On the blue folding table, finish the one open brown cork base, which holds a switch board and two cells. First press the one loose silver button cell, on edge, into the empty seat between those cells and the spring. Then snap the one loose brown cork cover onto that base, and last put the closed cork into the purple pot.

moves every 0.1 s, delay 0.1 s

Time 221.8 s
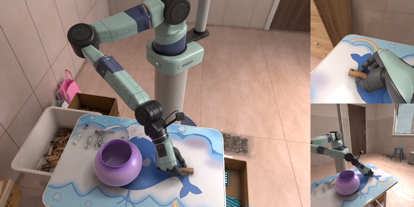C548 R527697353559581494490500401006t515532624i516561625m506545563r490543556l478542551e434631451

Rt501511496
hold
hold
Rt501510497
hold
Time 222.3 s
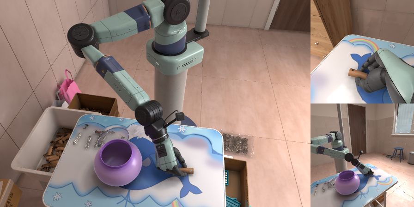C548 R527697353559581494490500401006t516532624i515561625m506545563r490543556l478542551e434631451

hold
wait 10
R500498500
R500495500
R500491500
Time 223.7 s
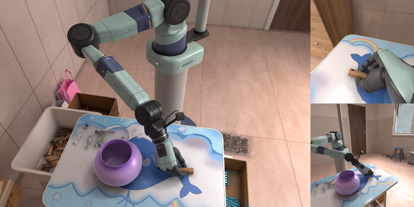C548 R527697353559581494490500401006t516532624i515561625m506545563r490543556l478542551e434631451

R499485500500500501500t500510497
R498479500500501502500
R495470500501502506500
R491462500501503509500t501510497
